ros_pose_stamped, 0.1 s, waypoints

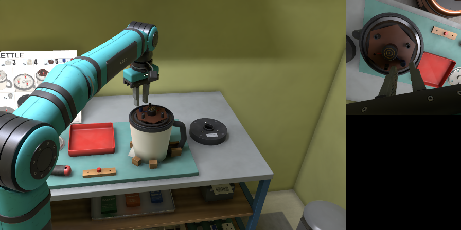R 418 -489 237, 0 0 -100, -11 99 0, 25. Base. Camera -412 10 811, 67 -51 -54, -57 -82 7
pose: {position: {x: 0.4183, y: -0.4890, z: 0.2369}, orientation: {x: -0.054, y: 0.999, z: -0.001, w: 0.001}}
gripper: {position: 0.0249}
base: {forward: 0.0000, left: 0.0000, turn_left: 0.000}

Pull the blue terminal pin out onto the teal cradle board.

pose: {position: {x: 0.4184, y: -0.4894, z: 0.2310}, orientation: {x: -0.054, y: 0.999, z: -0.002, w: 0.001}}
base: {forward: 0.0000, left: -0.0001, turn_left: 0.000}
